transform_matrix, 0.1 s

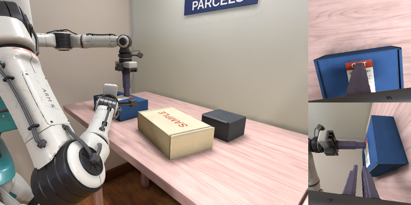R 433 -21 913, 60 80 -8, -15 0 -99, 13. L 566 52 888, 1 0 -100, -4 -100 0, 0. Base. Camera -12 -722 1110, 68 68 -27, 71 -71 1
right matrix: 0.790 -0.147 0.596 0.433 -0.602 0.005 0.799 -0.021 -0.120 -0.989 -0.084 0.913; gripper: 0.013
left matrix: 0.999 -0.044 0.011 0.566 -0.044 -0.999 0.001 0.052 0.011 -0.002 -1.000 0.888; gripper: 0.000
base: 0.000 0.000 0.000

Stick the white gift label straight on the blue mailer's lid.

right matrix: 0.791 -0.146 0.593 0.414 -0.599 0.008 0.801 -0.048 -0.122 -0.989 -0.081 0.935
left matrix: 0.999 -0.045 0.004 0.559 -0.045 -0.999 0.000 0.052 0.004 0.000 -1.000 0.897
